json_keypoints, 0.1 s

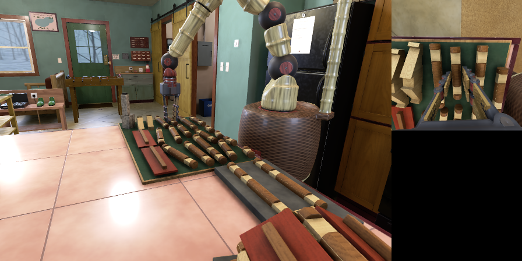R 378 -399 35, 0 1 -100, -96 28 0, 30. Camera 1075 524 331, -66 -69 -30, -73 68 1
{"arm": {"points": [377.9, -399.8, 154.7, 402.2, -406.0, 34.6, 353.8, -391.6, 34.7]}}

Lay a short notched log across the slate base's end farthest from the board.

{"arm": {"points": [377.3, -398.8, 154.1, 387.2, -401.4, 34.1, 367.6, -395.5, 34.1]}}
